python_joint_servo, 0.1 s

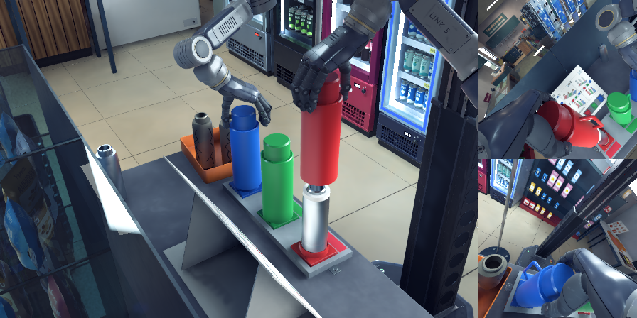R joints 27 75 -93 54 103 -107 -137, 471 -191 226, 0 0 -100, -97 23 0, 78, tips 15 0 125, 21 93 126, 4 94 126, -12 94 122, -28 96 107. L joints 38 70 -60 118 51 -102 47, 459 121 419, 0 0 -100, -98 19 0, 69, tips 15 -5 124, 21 -89 125, 4 -88 125, -12 -82 121, -28 -84 109. Torso joints 796. Base. Camera 955 801 844, -35 -75 -55, -89 45 -6
right.servo_j([0.468, 1.304, -1.615, 0.936, 1.806, -1.862, -2.399])
right.gripper.move(0.078)
right.move_thumb(0.015, 0.000, 0.125)
right.move_index(0.021, 0.093, 0.126)
right.move_middle(0.004, 0.094, 0.126)
right.move_ring(-0.012, 0.094, 0.122)
right.move_little(-0.028, 0.096, 0.107)
left.servo_j([0.671, 1.218, -1.054, 2.054, 0.886, -1.784, 0.824])
left.gripper.move(0.069)
left.move_thumb(0.015, -0.005, 0.124)
left.move_index(0.021, -0.089, 0.125)
left.move_middle(0.004, -0.088, 0.125)
left.move_ring(-0.012, -0.082, 0.121)
left.move_little(-0.028, -0.084, 0.109)
torso.move(0.796)
base.move(0.000, 0.000, 0.000)

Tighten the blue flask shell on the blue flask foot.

right.servo_j([0.452, 1.293, -1.628, 0.920, 1.792, -1.857, -2.428])
right.gripper.move(0.071)
right.move_thumb(0.015, 0.004, 0.125)
right.move_index(0.021, 0.090, 0.126)
right.move_middle(0.004, 0.090, 0.126)
right.move_ring(-0.012, 0.090, 0.122)
right.move_little(-0.028, 0.093, 0.108)
left.servo_j([0.648, 1.247, -1.076, 2.057, 0.898, -1.778, 0.875])
left.gripper.move(0.054)
left.move_thumb(0.016, -0.023, 0.124)
left.move_index(0.020, -0.078, 0.125)
left.move_middle(0.005, -0.080, 0.124)
left.move_ring(-0.012, -0.083, 0.121)
